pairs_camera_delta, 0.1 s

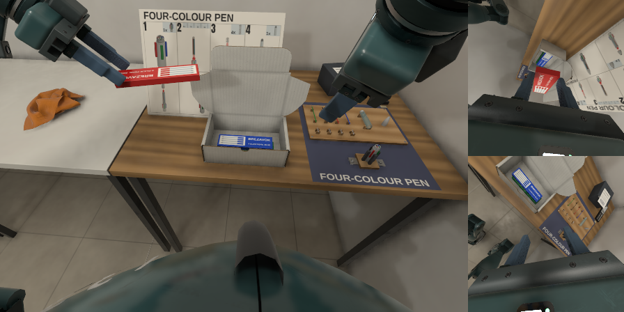R 146 -88 280, 4 19 98, 54 -83 14, 68. L -208 -156 381, 60 43 68, -20 -74 65, 45. Base. Camera 1201, 0 -66 -75

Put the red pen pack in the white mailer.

R: position x=+0 y=+0 z=+0 | L: position x=+38 y=+13 z=+29 rotation rx=+0.0 ry=+2.3 rz=+2.6 grip=-2 | base forward=+0 left=+0 turn_left=+0.0
